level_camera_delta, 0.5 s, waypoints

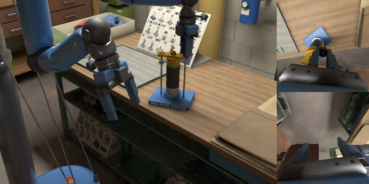R -50 506 817, 30 93 -21, 58 0 82, 94. L 186 548 1317, 0 100 0, 38 0 -93, 27. Base. Camera 794, -1 49 87, 100 2 0

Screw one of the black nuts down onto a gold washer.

R500500500 L500500500500507500515 B500500500
